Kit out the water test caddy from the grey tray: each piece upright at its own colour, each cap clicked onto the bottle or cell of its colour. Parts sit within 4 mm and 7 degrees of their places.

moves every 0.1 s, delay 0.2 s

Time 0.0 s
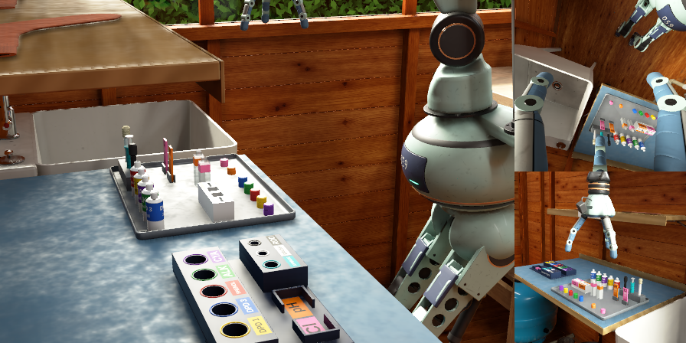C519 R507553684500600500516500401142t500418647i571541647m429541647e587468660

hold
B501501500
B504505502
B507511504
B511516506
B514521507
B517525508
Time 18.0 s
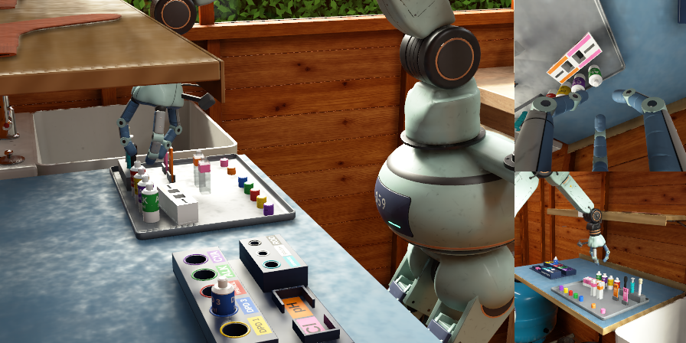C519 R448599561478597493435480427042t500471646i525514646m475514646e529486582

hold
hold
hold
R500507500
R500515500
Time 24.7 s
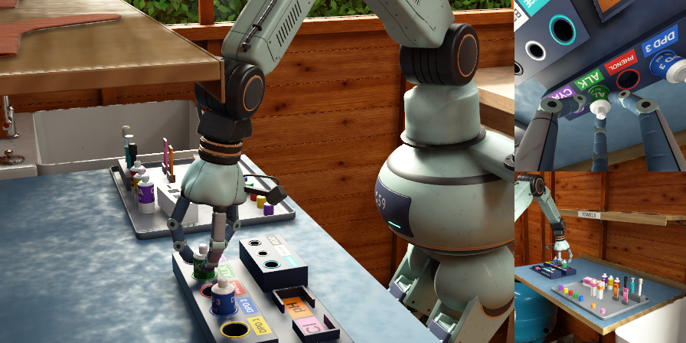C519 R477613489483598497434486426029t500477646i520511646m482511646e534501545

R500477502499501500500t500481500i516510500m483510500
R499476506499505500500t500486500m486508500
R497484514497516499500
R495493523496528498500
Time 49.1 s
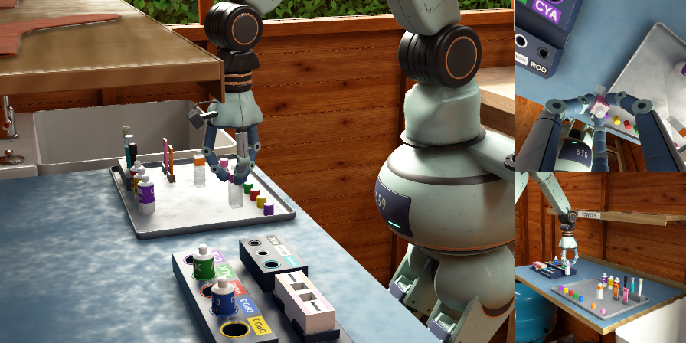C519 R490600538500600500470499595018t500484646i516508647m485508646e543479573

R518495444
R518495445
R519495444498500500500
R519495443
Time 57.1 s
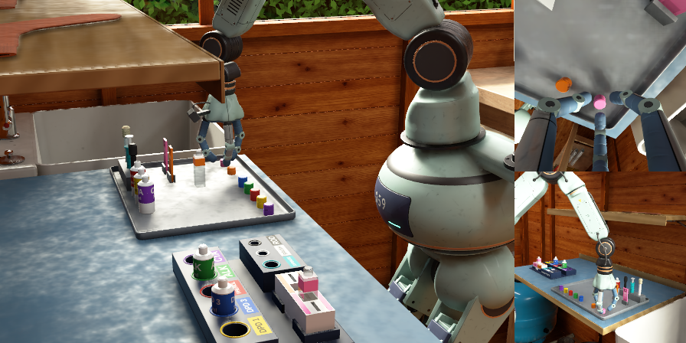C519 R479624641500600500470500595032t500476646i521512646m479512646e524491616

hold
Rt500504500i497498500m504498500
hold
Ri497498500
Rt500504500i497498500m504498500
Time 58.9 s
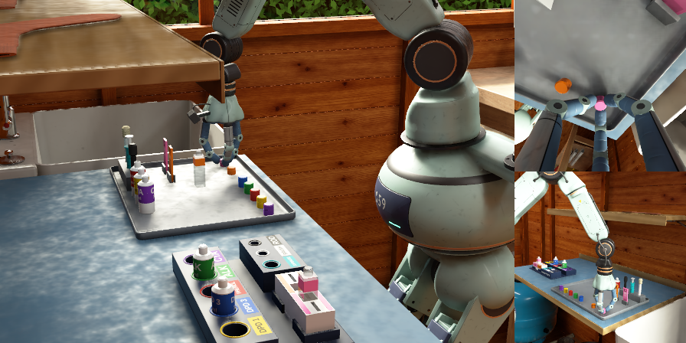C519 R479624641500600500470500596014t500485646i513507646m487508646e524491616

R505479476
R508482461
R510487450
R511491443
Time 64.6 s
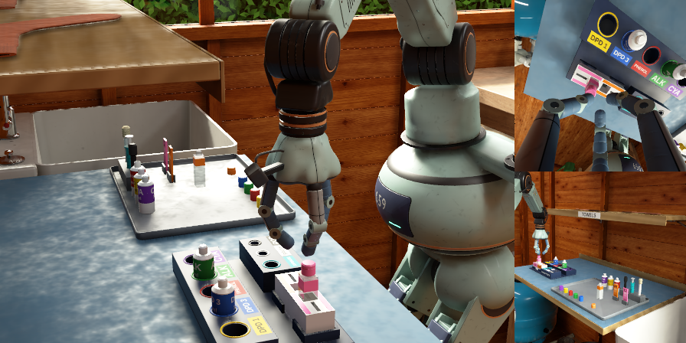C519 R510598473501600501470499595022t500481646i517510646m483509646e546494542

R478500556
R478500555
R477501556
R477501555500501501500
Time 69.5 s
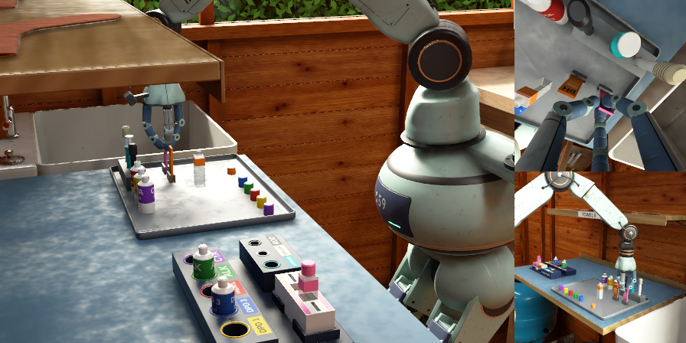C519 R448611629500600500471500596003t500491647i509505647m492504647e516498609

Rt500505496i491495494m509495494
Rt500507496i488493493m512493493
Ri489495494
Rm511495494
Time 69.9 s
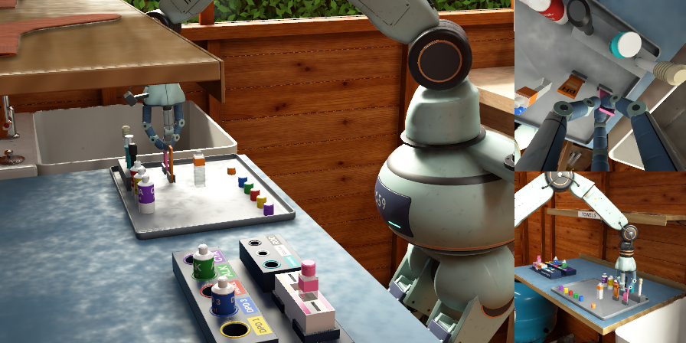C519 R448612629500600500471500596001t500492645i508504646m493503646e516498609

hold
hold
R500490500
R500480500
R501472498
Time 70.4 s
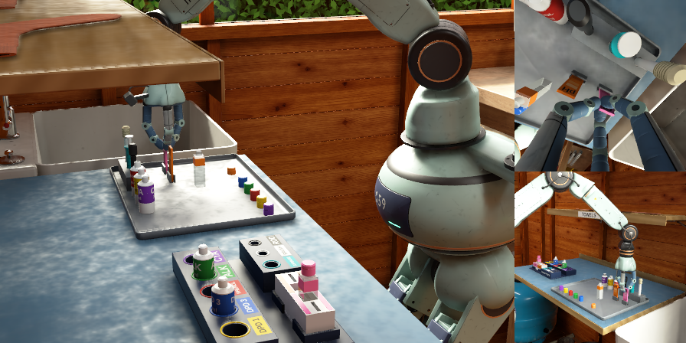C519 R448611629500600500471500596000t500493645i508504646m493503646e516497609

R502466495
R506460486
R510456476
R514459464
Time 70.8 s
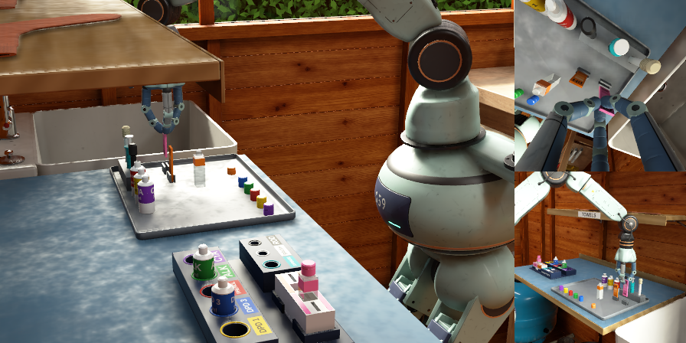C519 R449598627500600500471500596000t500493645i508504646m493503646e523490607

R518466455
R520474449
R521481447
R522487445500499500500
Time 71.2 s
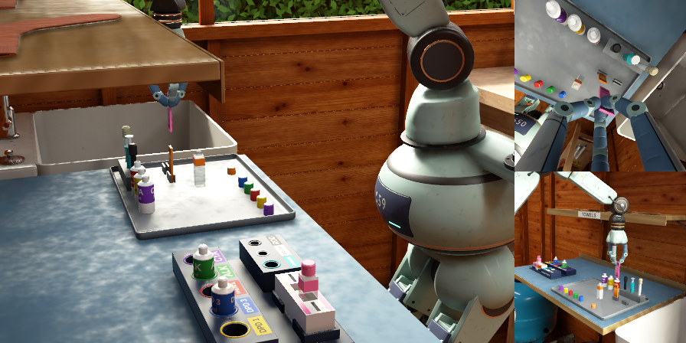C519 R455581610500600500471500596000t500493645i508504646m493503646e535480598

R522490444
R522492443500500499500
R522494444
R522495443
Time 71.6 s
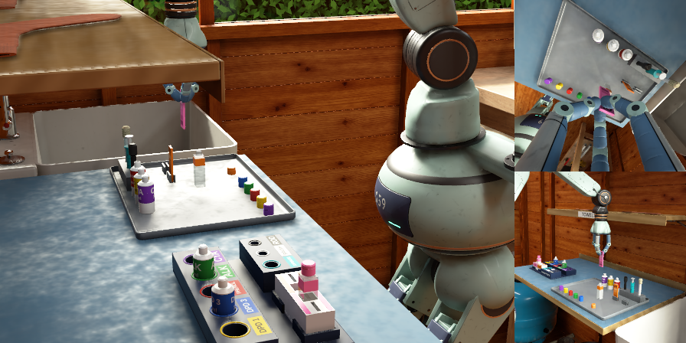C519 R465576586499600501470499595000t500493645i508504646m493503646e544475590

R523495442i489496494m511496494
R522495444
R522495445
R523495444
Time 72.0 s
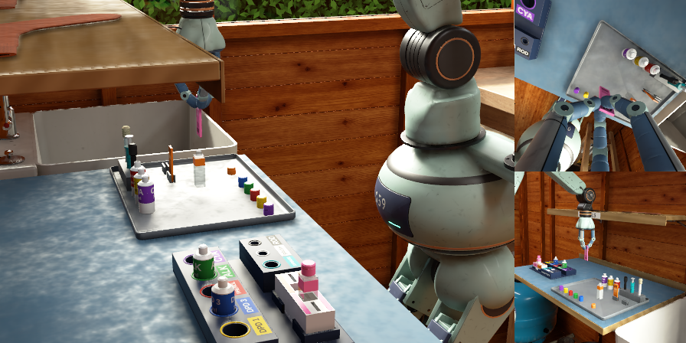C519 R475573561500600502470498596000t500493645i508504646m493504646e550473584

R522495444
R522495443
R522495443500500499500
R522495444
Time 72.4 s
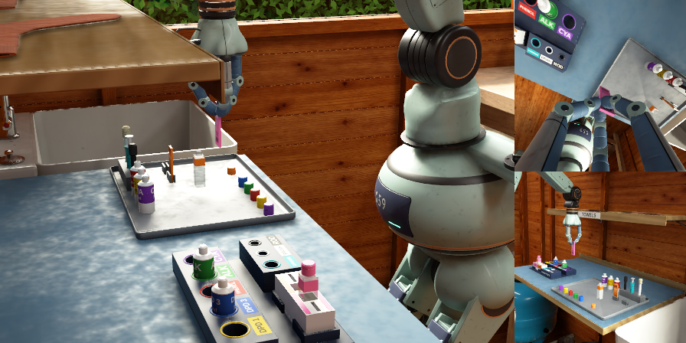C519 R484571536500600502470498596000t500493645i508504646m493504646e551474578

R522495444
R522495443
R523497443
R523499444
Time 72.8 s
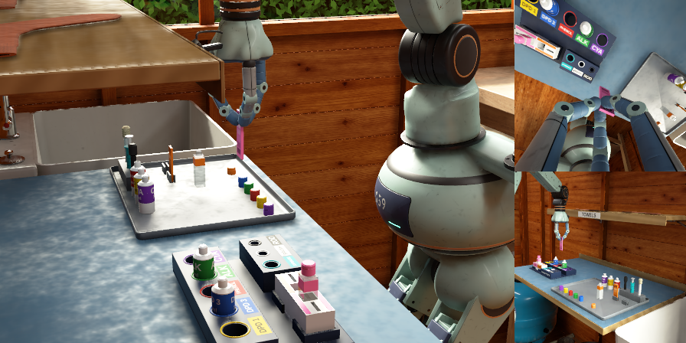C519 R494569512501600503470498596000t500493645i508504646m493504646e551477567

R522501444
R522504444
R522509444
R522516446500500500500
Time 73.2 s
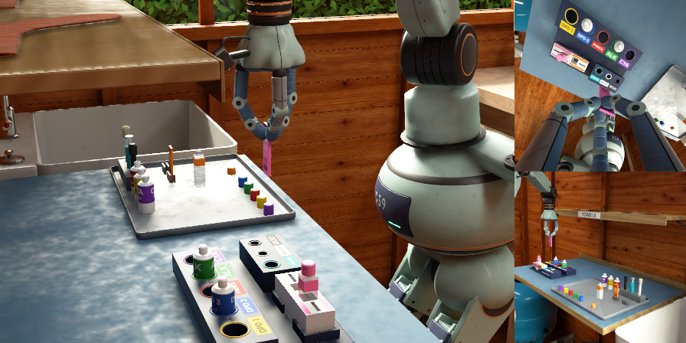C519 R504568487501600503470498595000t500493645i508504646m493504646e550484553

R521523449
R517532456
R513539466t500505497i488497494m512496493
R508542479
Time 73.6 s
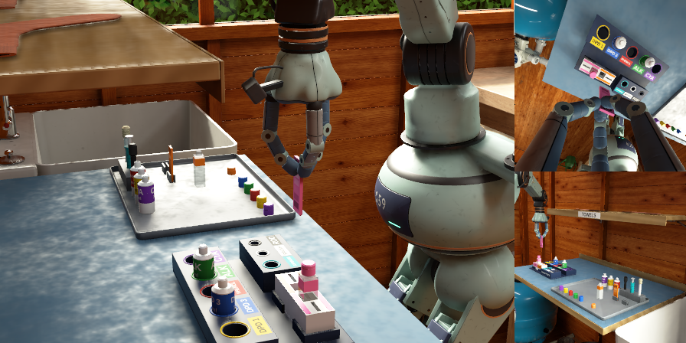C519 R513576464501600504470497595000t500493645i508504646m493504646e550497536

R503539490
R501533497
R500523500
R500512501
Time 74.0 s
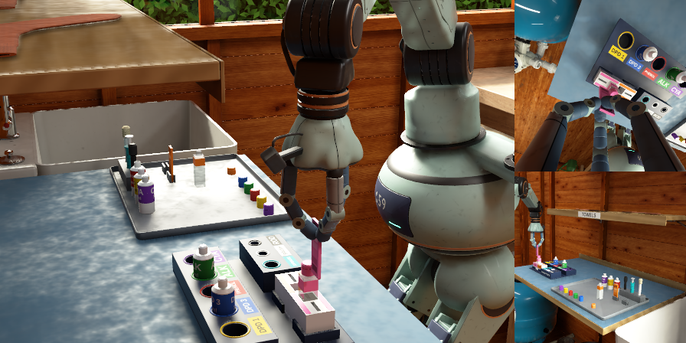C519 R516594456501600503470497595000t500493645i508505646m493504646e549506529

R500504500
hold
hold
R500502500501499500500
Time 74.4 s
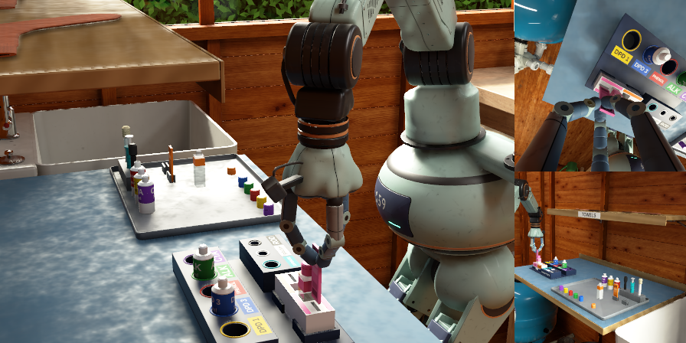C519 R516599456501600503470497595000t500493645i508505646m493504646e549507529

R500505500502498499500
R500507499
R499507499
R500508500
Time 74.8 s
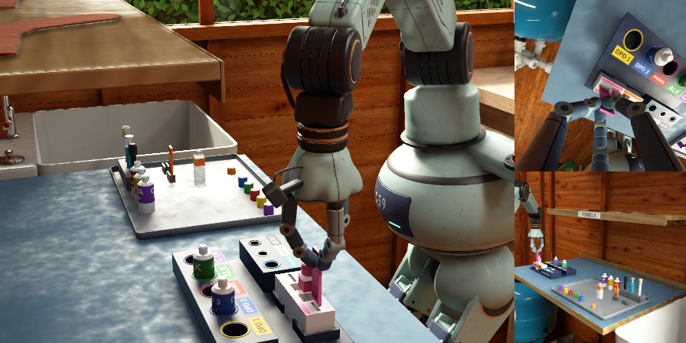C519 R516600456502600505469496595000t500493645i508505646m493504646e548509528

R500511501
R500515501
R500517500
R500513500
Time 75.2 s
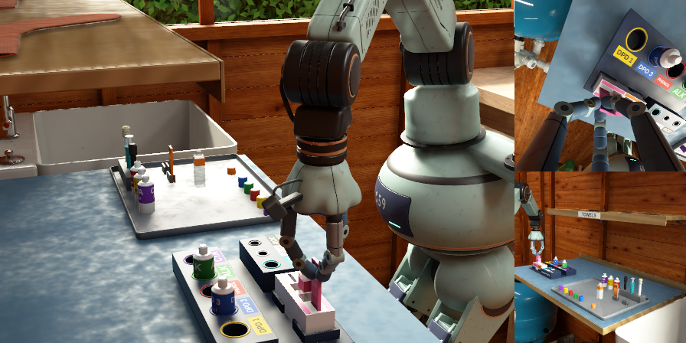C519 R516605456501600505469496595000t500493645i508505646m493504646e548510527

R500508500
R500504500
hold
hold
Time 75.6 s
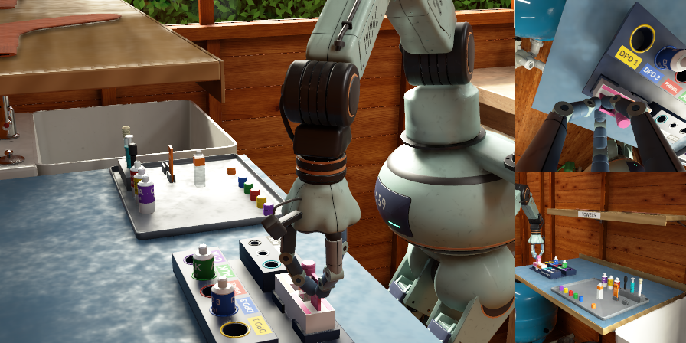C519 R516609456501600505469496595000t500493645i508505646m493504646e547512526

hold
Rt500502499i494498497m506498497
R500499500t500501500i499500500m501500500
R500498500t500498500i502501500m498501500
R500497500t500496500i503502500m497502500
R500490500t500488500i509505499m490506499
R500482501t500486501i512507500m487508500
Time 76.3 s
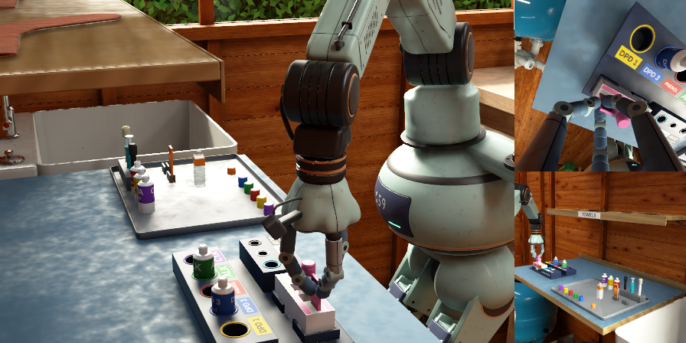C519 R516609456501600505469496595005t500491645i510506646m491505646e547512526

R498477507500497500500i509505500m490506500
R495476516500492500500i505503501
R489482532499482500500t500498500
R484490547499473499500
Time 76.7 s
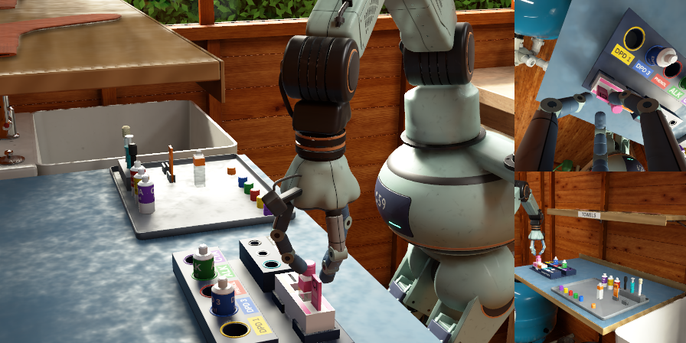C519 R515600459501600504464496593031t500477646i520512646m479512646e548506530

R482496554500468499500
R481499556500466499500
R481501557500466499500
R481501556500466499500
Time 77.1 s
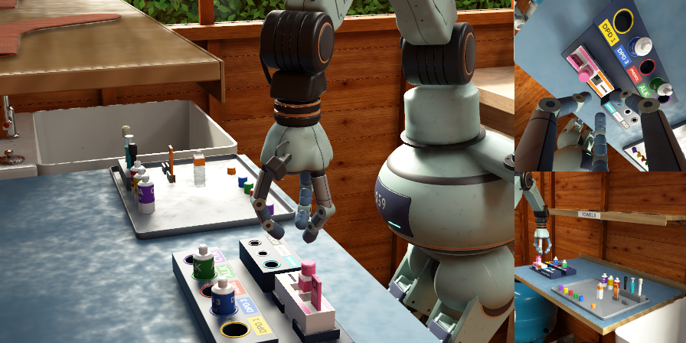C519 R508597481501600503426499567032t500477646i521512647m479512646e546492545

R481500556500466499500
R481500556501466499500
R482501556501466499500
R481501557500466499500
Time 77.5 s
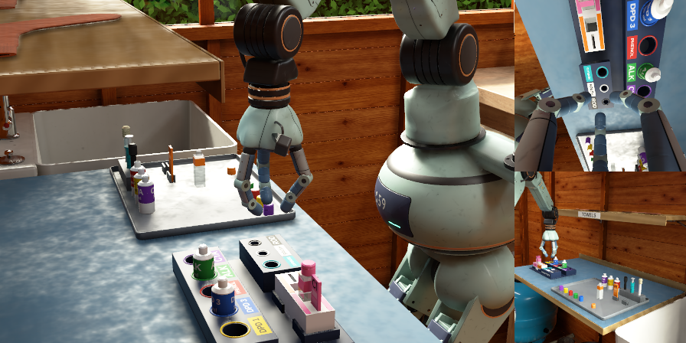C519 R500597506501600502403500523032t500477646i521512647m479512646e545484559

R481501557500466500500
R481501556500466500500
R482501556500466500500
R481500557501465500500
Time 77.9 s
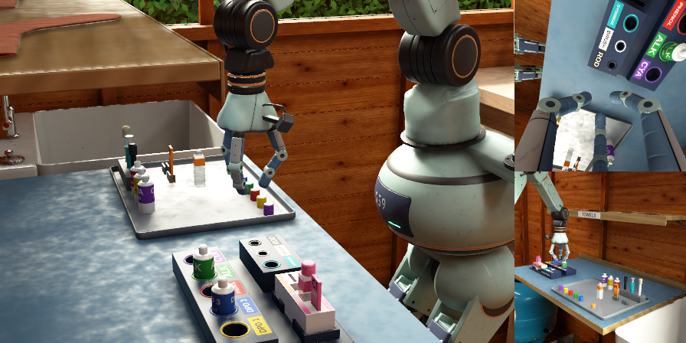C519 R492598531501600501404501472032t500477646i521512647m479512646e544479571

R481500556501465500500
R481501556501466499500
R481501556501466500500
R481501557500465500500
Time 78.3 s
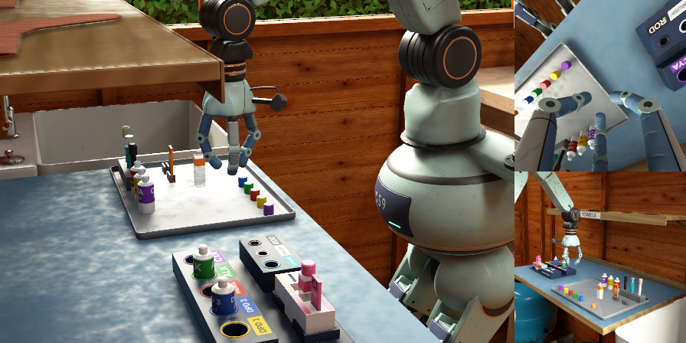C519 R484598556501600501430501428032t500477646i521512647m479512646e543477580

R481501556500466500500
R480501557501466500500
R481501555501466500500
R482501554500467500500
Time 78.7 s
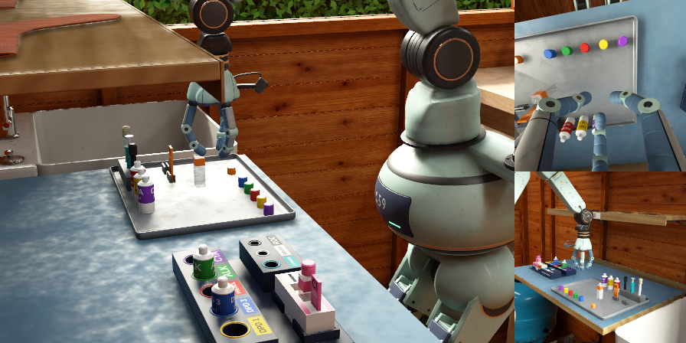C519 R476598581500600500475500403032t500477646i521512647m479512646e540478589

R483502550500470501500
R486504542501474501500
R490508529501482500500
R493510518501489500500
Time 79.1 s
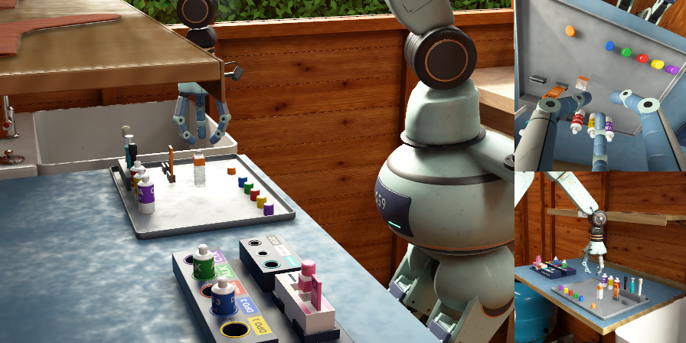C519 R469599602500600499520499402032t500477646i521512647m479512646e535480596

R496507509
hold
hold
hold
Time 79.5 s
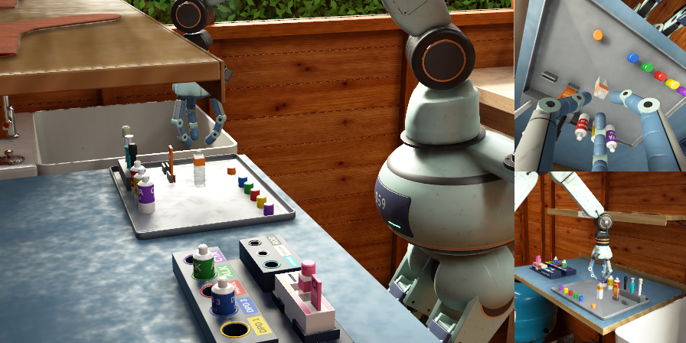C519 R467602608500600500529500404032t500477646i521512647m479512646e532482598

R501507500500499500500
R501514500
R501519499
R501521499
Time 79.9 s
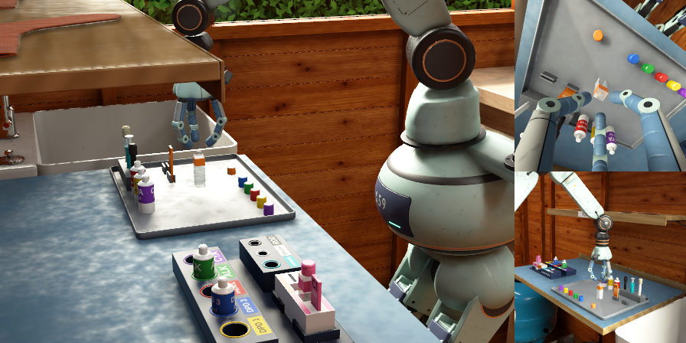C519 R467605607500600500530500405032t500477646i521512647m479512646e530483599

R500519500
R500514500
R500508500
hold
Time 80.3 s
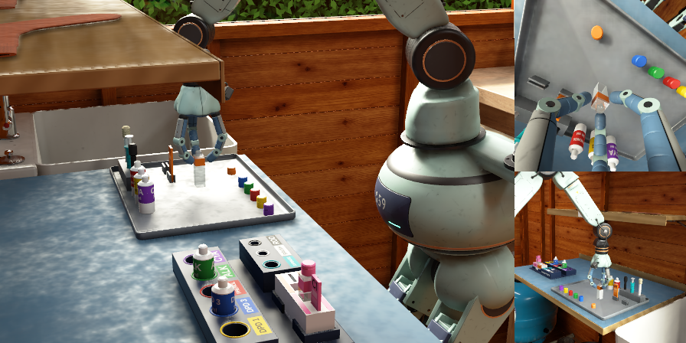C519 R468613607500600500530500405032t500477646i521512647m479512646e526487599

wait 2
Rt500504500i496497500m503498500
hold
Rt500504500i496497500m504498500
Rt500504500i495498500m504498500
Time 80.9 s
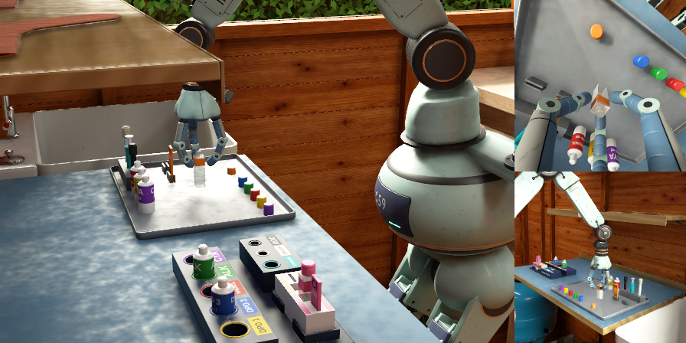C519 R468614607500600500530500405029t500479646i519511647m480512646e526487599

Rt500504500i495498500m504498500
Rt500504500i499500499m499500500
Rt500501500i497498499m502499499
Rt500503498i493496496m507496497
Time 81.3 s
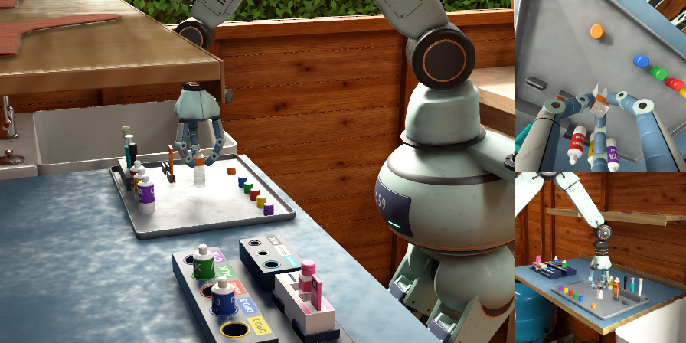C519 R468614607500600500530500405021t500483647i516509647m483510647e526487599

Rt500506496i489493494m512493494
Rt500507496i488494494m512493494
Rm511495495
hold
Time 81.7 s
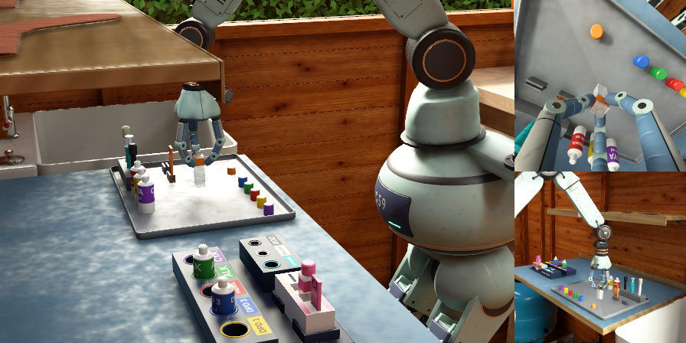C519 R468614607500600500530500405019t500484646i515508646m484509646e526487599

hold
R502492495
R504485487
R509485472
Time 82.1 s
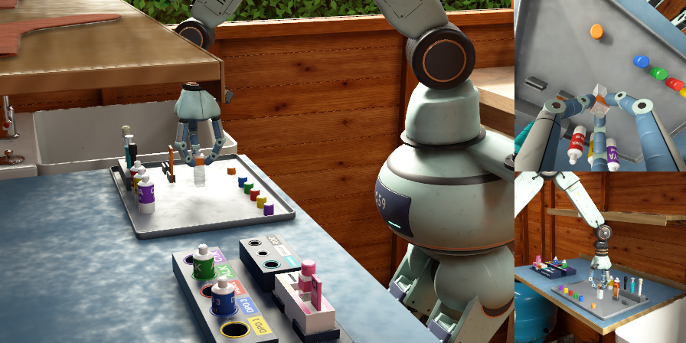C519 R468612606500600500530500405018t500484645i515508646m484509646e527486598

R514490458
R517492449
R518493444
R519493443
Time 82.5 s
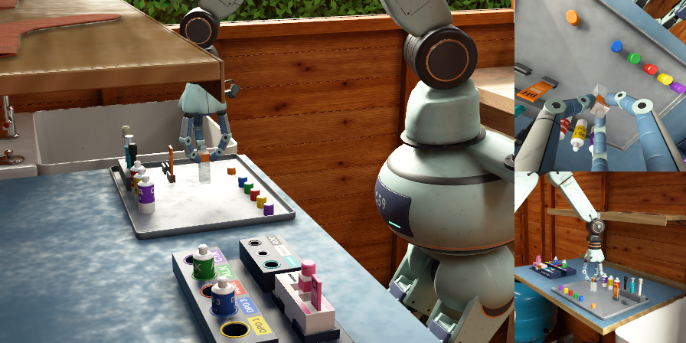C519 R473607590500600501530501405018t500484645i515508646m484509646e533482591

R519493443
R519493442
R518494443
R518494443499499500500i489496495m511495495
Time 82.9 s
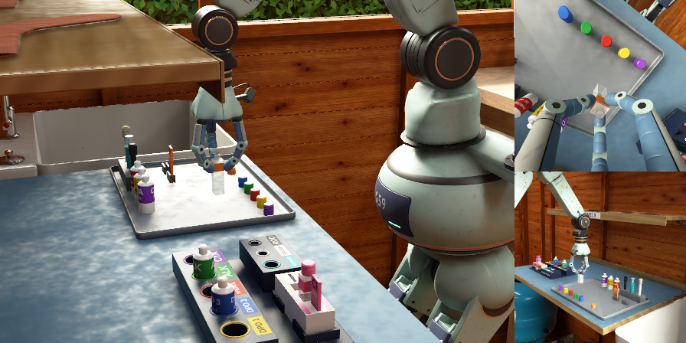C519 R481604565500600501530501405018t500484645i515508646m484509646e539479582

R519493442
R519493443
R518494443
R518494443
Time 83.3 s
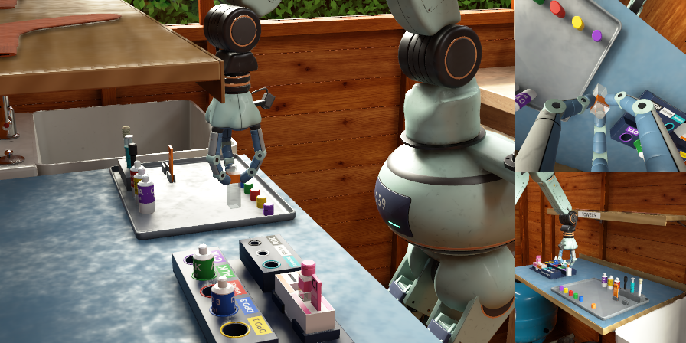C519 R489601540499600501531501405018t500484645i515508646m484509646e543479574

R519493443
R519493444
R519493442
R518494442
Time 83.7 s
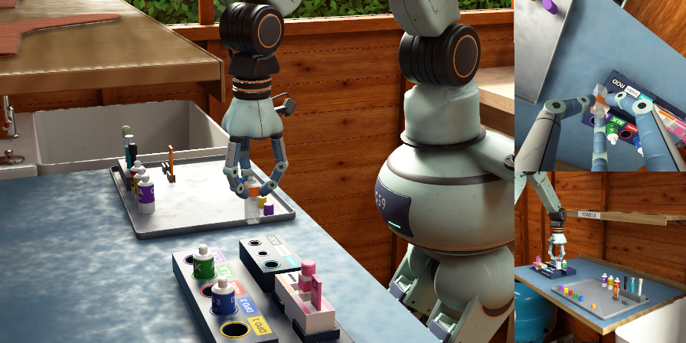C519 R497598515499600501531501405018t500484645i515508646m484509646e545482564

R518494443
R518494446500499500500
R517496448
R515500454
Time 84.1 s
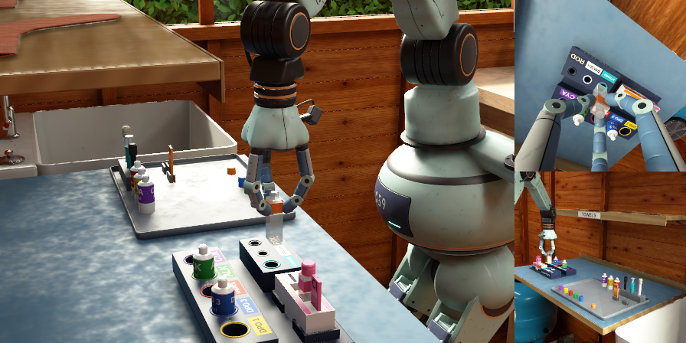C519 R505595490499600502531502405018t500484645i515508646m484509646e546487551

R512505463
R508511475
R504515487
R502511495i488497495m512496494
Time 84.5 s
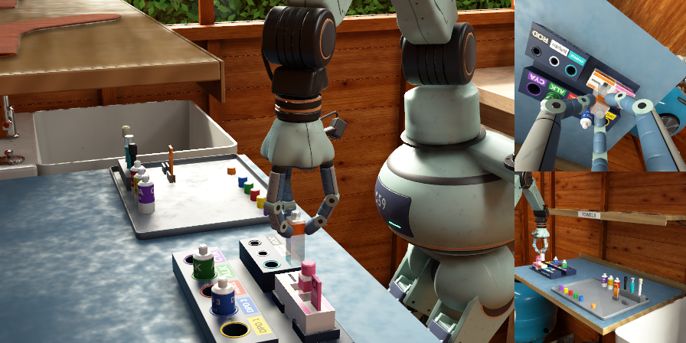C519 R510598474499600502531502405018t500484645i515508646m484509646e547495541

hold
hold
hold
R499503500498500499500
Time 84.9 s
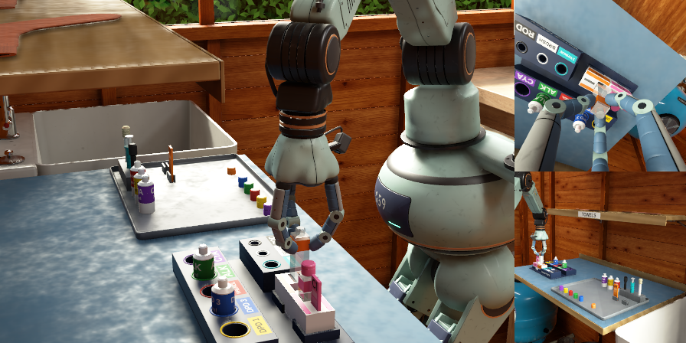C519 R511600472499600501532501405018t500484645i515508646m484509646e547496539

R499505501497500498500
R500506501498500499500
R501507500
R501510500
